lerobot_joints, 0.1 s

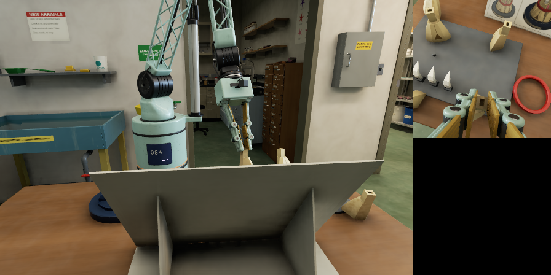R joints -42 26 144 47 -20 -16, 525 331 135, 47 8 -88, 16 -99 0, 18. Torso joints 155. Camera 1265 103 399, -95 12 -29, 14 99 -2
{"j1.pos": -42.1, "j2.pos": 25.9, "j3.pos": 143.7, "j4.pos": 47.0, "j5.pos": -20.3, "j6.pos": -15.7, "grip.pos": 10, "t1.pos": 154.9}

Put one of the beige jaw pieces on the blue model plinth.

{"j1.pos": -39.9, "j2.pos": 23.6, "j3.pos": 143.9, "j4.pos": 49.9, "j5.pos": -18.1, "j6.pos": -21.2, "grip.pos": 5, "t1.pos": 155.0}
